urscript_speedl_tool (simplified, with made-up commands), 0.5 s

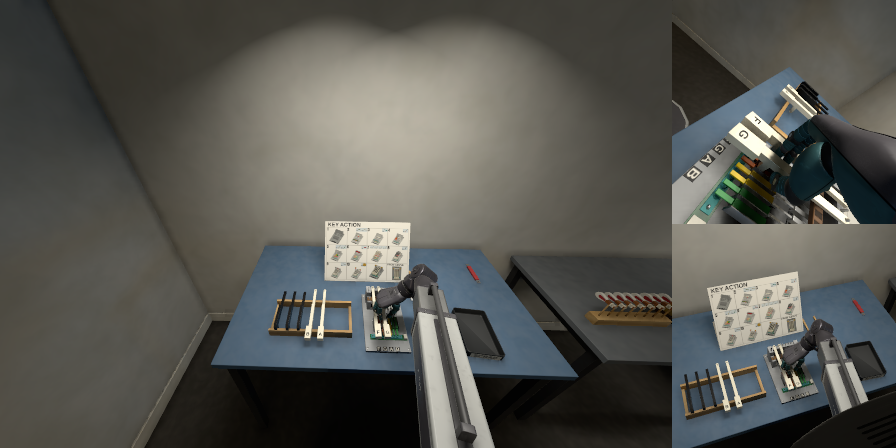R 190 778 526, -1 100 0, -100 -1 0, 17, tips 15 32 122, 24 64 123, 7 64 123, -8 32 78, -18 32 70. Base. Camera 872, 0 56 83, 100 0 0

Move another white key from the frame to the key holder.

speedl(in_tool([-0.001, 0.005, 0.000, 0.00, 0.00, 0.00]), a=5)
rq_move(234)
set_thumb([0.000, 0.009, 0.000])
set_index([0.000, -0.005, 0.000])
set_middle([-0.001, -0.013, 0.000])
set_ring([0.000, 0.000, 0.000])
set_little([0.000, 0.000, 0.000])
set_base([0.000, 0.000, 0.000])
